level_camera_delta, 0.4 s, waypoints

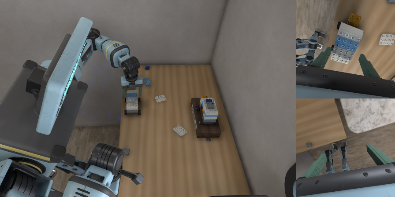R -107 771 294, 0 100 0, -6 0 -100, 110. L -86 942 886, 0 100 0, 99 0 14, 76. Base. Camera 1066, 0 74 67, 100 0 0

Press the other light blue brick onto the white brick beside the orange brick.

R500500500 L521493558500452500500
